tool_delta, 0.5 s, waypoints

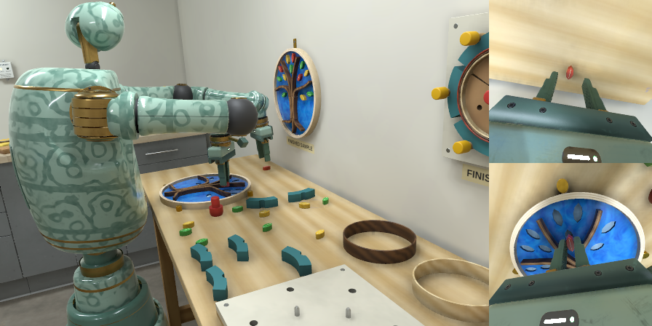R -94 372 1177, 0 100 0, -35 0 -94, 15. L 48 361 1415, 8 100 4, -35 -1 94, 48. Base. Camera 416, -2 26 97, 100 8 0

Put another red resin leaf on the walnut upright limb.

R504498516500500501485 L498499533501502499482 B500500500
